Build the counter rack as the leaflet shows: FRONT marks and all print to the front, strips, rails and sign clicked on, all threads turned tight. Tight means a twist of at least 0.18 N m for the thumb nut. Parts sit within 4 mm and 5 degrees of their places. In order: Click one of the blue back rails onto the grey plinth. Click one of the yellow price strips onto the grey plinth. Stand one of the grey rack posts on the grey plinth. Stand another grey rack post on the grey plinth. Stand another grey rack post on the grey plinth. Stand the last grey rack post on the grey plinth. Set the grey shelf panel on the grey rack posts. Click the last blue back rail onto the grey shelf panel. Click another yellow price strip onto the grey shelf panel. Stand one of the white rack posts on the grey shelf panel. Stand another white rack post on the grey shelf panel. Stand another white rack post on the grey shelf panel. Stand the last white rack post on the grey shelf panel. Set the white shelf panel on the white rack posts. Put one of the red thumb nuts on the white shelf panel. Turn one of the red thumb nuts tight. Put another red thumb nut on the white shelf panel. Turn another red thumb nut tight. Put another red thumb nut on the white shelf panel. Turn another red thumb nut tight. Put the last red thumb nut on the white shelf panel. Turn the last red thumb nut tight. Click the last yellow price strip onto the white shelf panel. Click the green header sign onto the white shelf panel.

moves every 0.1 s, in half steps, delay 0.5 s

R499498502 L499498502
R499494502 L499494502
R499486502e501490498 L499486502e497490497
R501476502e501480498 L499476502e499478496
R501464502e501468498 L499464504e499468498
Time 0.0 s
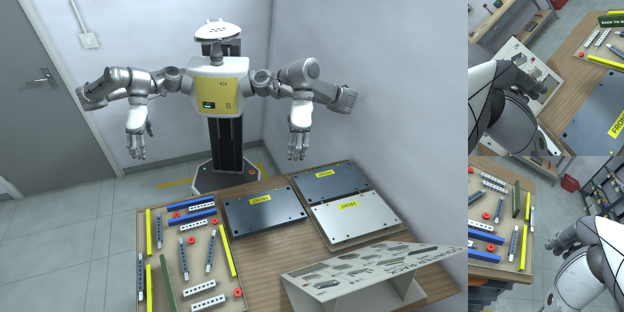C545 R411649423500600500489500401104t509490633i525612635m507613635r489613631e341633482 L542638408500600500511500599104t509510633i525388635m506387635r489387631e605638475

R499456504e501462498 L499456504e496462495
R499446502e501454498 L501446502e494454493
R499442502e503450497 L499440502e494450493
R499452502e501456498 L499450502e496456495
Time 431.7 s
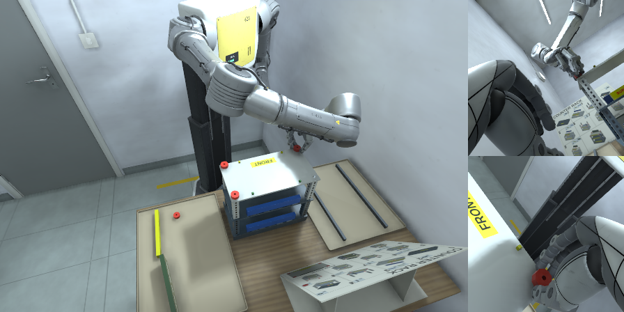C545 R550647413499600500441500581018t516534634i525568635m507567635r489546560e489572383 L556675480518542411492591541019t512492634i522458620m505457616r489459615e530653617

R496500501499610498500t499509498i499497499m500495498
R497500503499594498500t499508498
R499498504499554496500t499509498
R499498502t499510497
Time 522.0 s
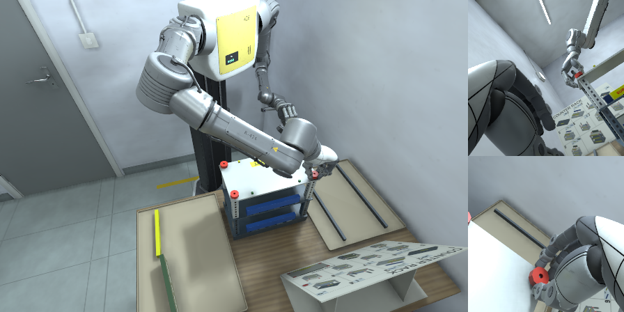C545 R557647381500600500595500532015t516536634i527570635m506563634r489547560e457562376 L556675480518542411492591541019t512492634i522458620m505457616r489459615e530653617

R498498507499502502500m500501500
R498496507i500501500
R497494505t500500499i499501500m500501500
R497494505i499501500m500501500
R499494504t499496500i499505500m500505500
R499494504t499492501i498507499m501510500r500498505
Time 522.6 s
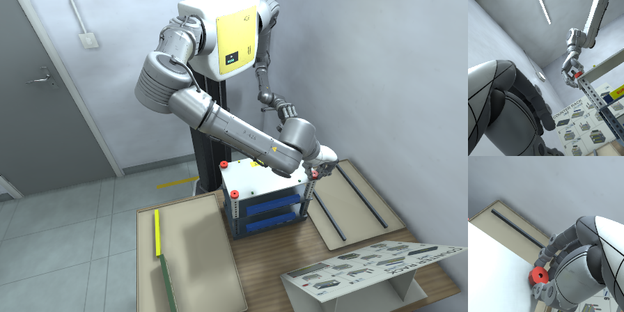C545 R557647381500600500595499531015t516535634i528570636m506563634r489547560e456561376 L556675479518542411492591541019t512492634i522458620m505457616r489459615e530653617

Rm501511500
Ri498501499m501509500r500499506
Ri499497500m500502500r500499506
Rm500498500r500499505
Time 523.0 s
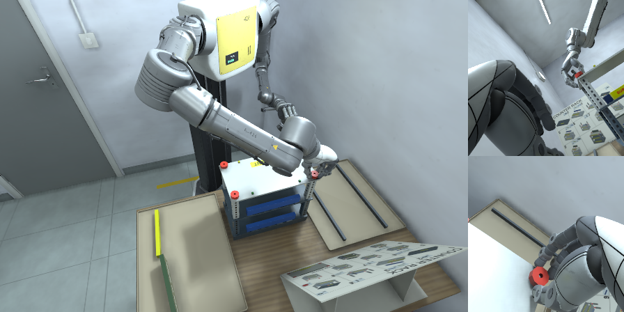C545 R557646381499600500595501530019t516534633i529573636m506566635r489547560e456560376 L556675480518542411492591541019t512492634i522458620m505457616r489459615e530653617

Rr500499504
R501498504
hold
Rm500500501
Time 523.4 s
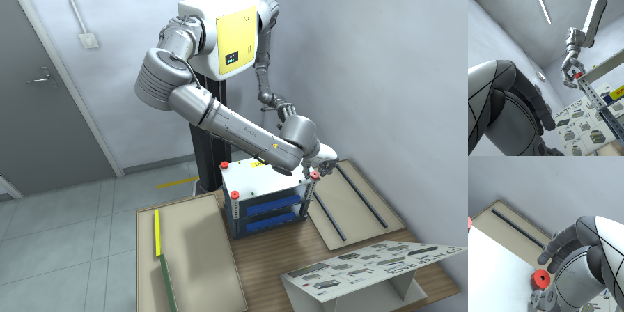C545 R557646382499600500595501530036t515526634i526579635m507578635r489545565e456560376 L556675480518542411492591541019t512492634i522458620m505457616r489459615e530653617

hold
hold
R499480502
R494460502500498500500
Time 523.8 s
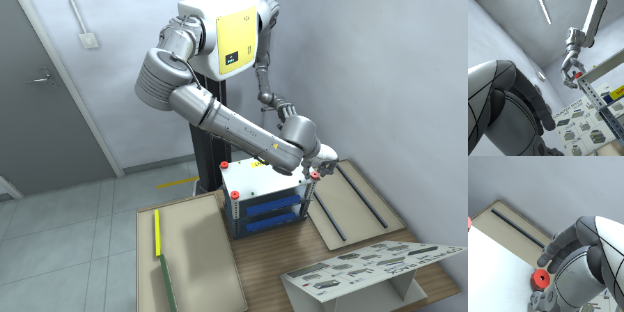C545 R557646382499600500595501530034t514526634i526576635m507576635r489544571e457560376 L556675480518542411492591541019t512492634i522458620m505457616r489459615e530653617

R471452500500488500500
R446456499498474501500
R424468498496466501500
R411480495496462501500
R408492494499460502500
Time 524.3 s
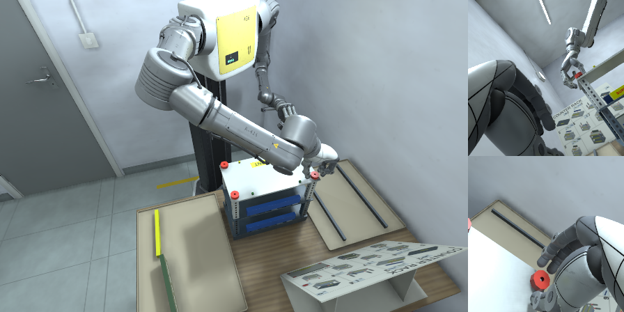C545 R557645382499600500595501530034t514526634i526576635m507576636r489544571e457559376 L556675480518542411492591541019t512492634i522458620m505457616r489459615e530653617

R411496495499460502500
R415500496497460503500
R416504498497460505500
R420504497499460504500
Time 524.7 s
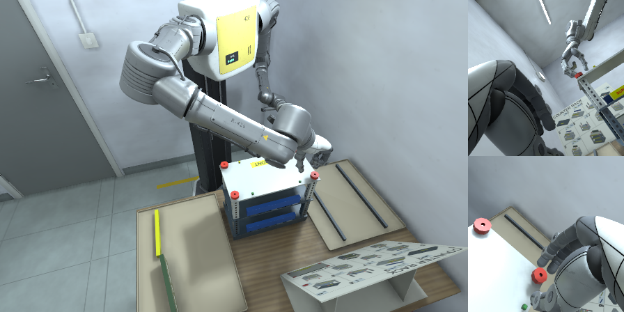C545 R548636381499600498590501544034t514526634i526576635m507576636r489544571e447556376 L556675480518542411492591541019t512492634i522458620m505457616r489459615e530653617

R420506497499462504500
R422506496499462504500
R424508496499460504500
R425510495499460504500
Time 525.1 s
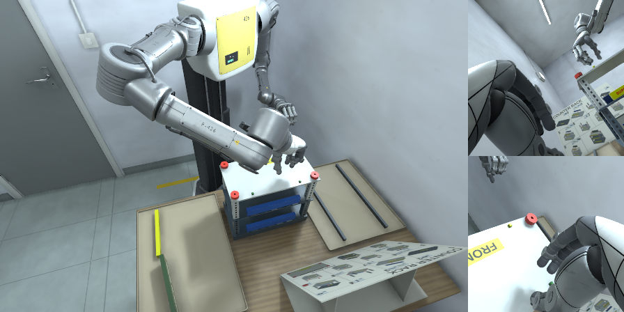C545 R529635380500600495574503568034t514526634i526576635m507576636r489544571e434557378 L556675479518542411492591541019t512492634i522458620m505457616r489459615e530653617

R428510496499460504500
R428510496499460504500
R430512496497460505500
R432514495500462506500
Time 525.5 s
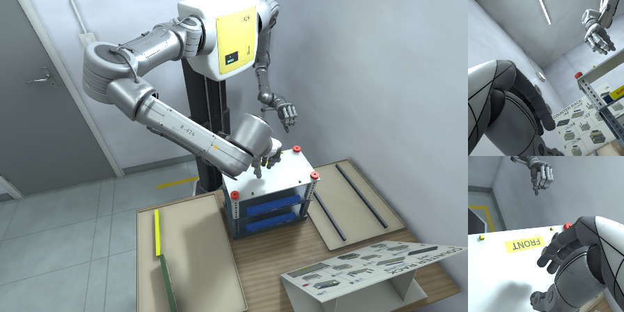C545 R513637378499600494552506585034t514526634i526576635m507576636r489544571e426557379 L556675480518542411492591541019t512492634i522458620m505457616r489459615e530653617

R432514495500462506500e491492505
R432516495499460504500
R434514495499460504500
R434516497502460506500
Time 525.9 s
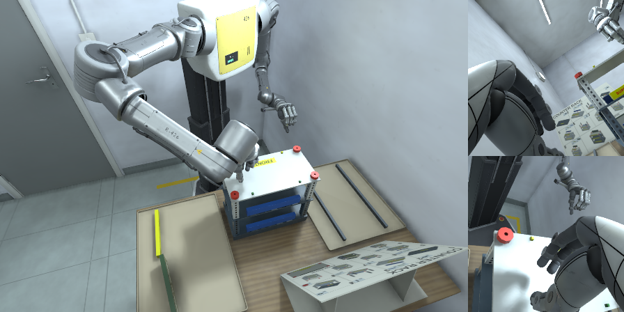C545 R498639377499600493526507596034t514526634i526576635m507576636r489544571e421557381 L556675479518542411492591541019t512492634i522458620m505457616r489459615e530653617

R434518495502460506500
R434520495499460504500
R436520494499462504500
R436522496501462504500
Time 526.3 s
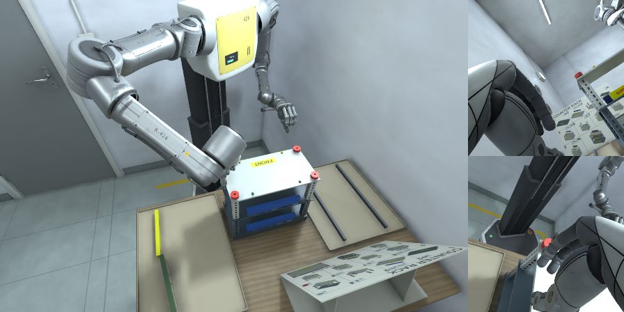C545 R483642375499600492498508600034t514526634i526576635m507576636r489544571e418556382 L556675479518542411492591541019t512492634i522458620m505457616r489459615e530653617

R436524496501460504500
R438526495501460504500
R440526495501462504500
R440528495501462504500
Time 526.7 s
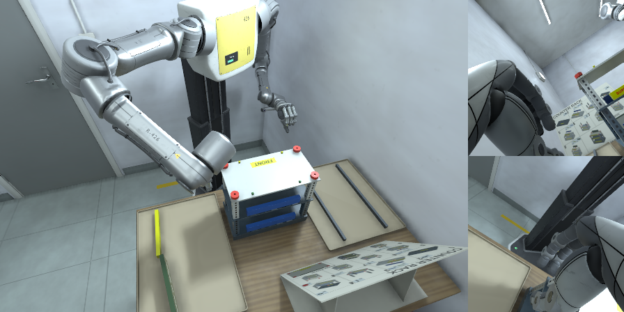C545 R470646373499600492469507595034t514526634i526576635m507576636r489544571e414556384 L556675479518542411492591541019t512492634i522458620m505457616r489459615e530653617

R440530495501462504500
R442534494501462504500
R444536494501460504500
R446538495501460502500
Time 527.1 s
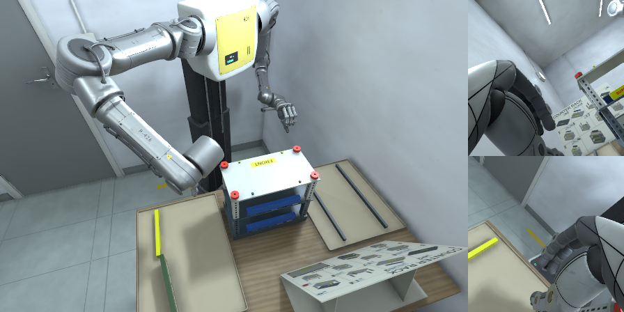C545 R456651372499600493444506583034t514526634i526576635m507576636r489544571e410556386 L556675480518542411492591541019t512492634i522458620m505457616r489459615e530653617

R446540495501462502500
R448544495501462502500e498504501
R451548496501462502500
R455552497502462501500
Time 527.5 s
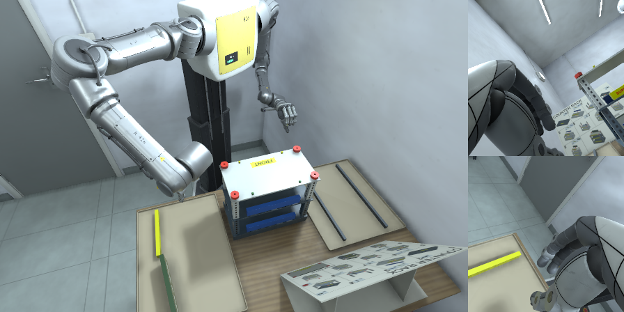C545 R444658370499600494423503564034t514526634i526576635m507576636r489544571e407557387 L556675480518542411492591541019t512492634i522458620m505457616r489459615e530653617

R457556496502462501500
R462562497502462501500
R466566498502462501500
R472570498501462502500
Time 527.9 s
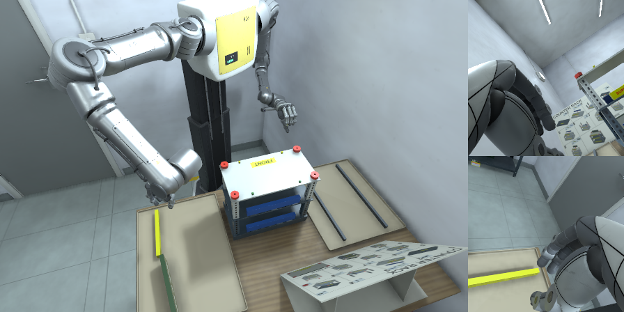C545 R432668368499600495408501539034t514526634i526576635m507576636r489544571e405558388 L556675480518542411492591541019t512492634i522458620m505457616r489459615e530653617

R479572498500462500500
R485570500502466499500
R492560502502472499500
R497548503500480500500
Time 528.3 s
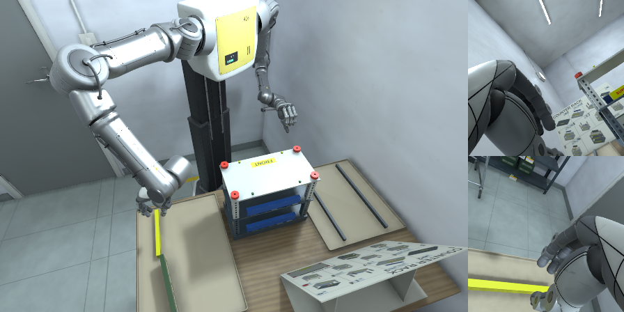C545 R423680367500600497401500512034t514526634i526576635m507576636r489544571e405562387 L556675480518542411492591541019t512492634i522458620m505457616r489459615e530653617

R499534502500488500500
R499518502500494500500
hold
hold
